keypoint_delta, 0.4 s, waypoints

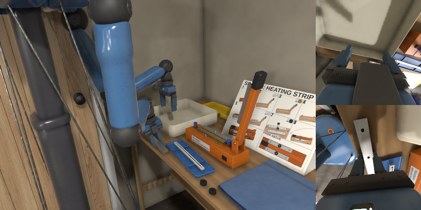R -48 548 983, 20 97 9, 89 -22 41, 29. L 25 434 1171, 0 100 0, 53 0 -85, 94. Base. Camera 1347, -3 34 94, 100 8 0

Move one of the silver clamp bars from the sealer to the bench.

R500502500487503493514497506 L500499500 B500500500
